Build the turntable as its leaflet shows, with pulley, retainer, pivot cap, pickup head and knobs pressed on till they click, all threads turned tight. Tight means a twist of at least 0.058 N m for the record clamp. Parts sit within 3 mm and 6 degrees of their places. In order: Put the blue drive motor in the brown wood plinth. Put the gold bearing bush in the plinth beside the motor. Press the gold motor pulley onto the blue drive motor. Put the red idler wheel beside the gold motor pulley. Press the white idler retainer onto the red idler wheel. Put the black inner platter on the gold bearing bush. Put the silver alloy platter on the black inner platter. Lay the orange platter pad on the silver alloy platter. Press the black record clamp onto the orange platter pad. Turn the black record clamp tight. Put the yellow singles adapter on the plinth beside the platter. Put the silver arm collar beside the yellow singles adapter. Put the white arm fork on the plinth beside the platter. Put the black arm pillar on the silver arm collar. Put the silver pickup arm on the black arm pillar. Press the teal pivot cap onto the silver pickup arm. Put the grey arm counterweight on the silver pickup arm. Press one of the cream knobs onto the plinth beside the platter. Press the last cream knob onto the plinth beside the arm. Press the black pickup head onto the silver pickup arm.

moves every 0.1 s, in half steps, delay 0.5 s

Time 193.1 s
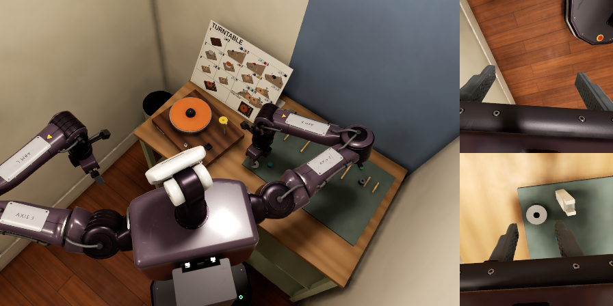C562 R544807407500600500564500577050e604712373 L397778378500600500554500416110e361698315

Re498510502
R500500498
R500498498500500500475
hold
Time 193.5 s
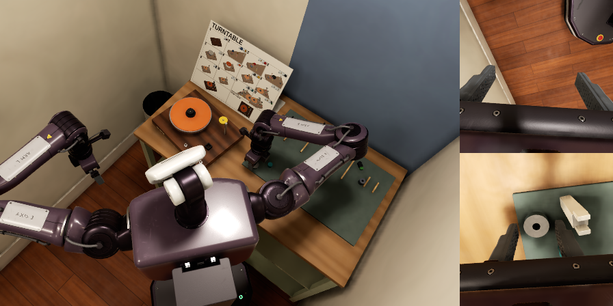C562 R544817407500600499564500577050e602714377 L397778378500600500554500416110e361698315

hold
hold
hold
hold
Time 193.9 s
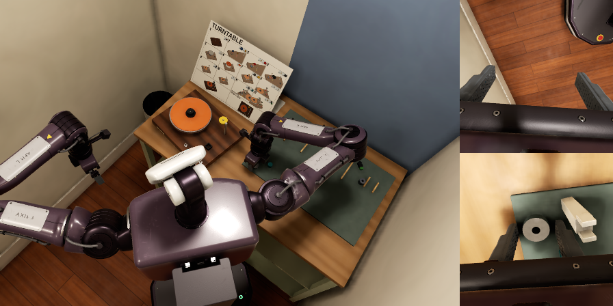C562 R544819407500600500564500577050e602717377 L397778378500600500554500416110e361698315

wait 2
R500470498
R500436498
R500410500
R496402503
R476414521e482460520
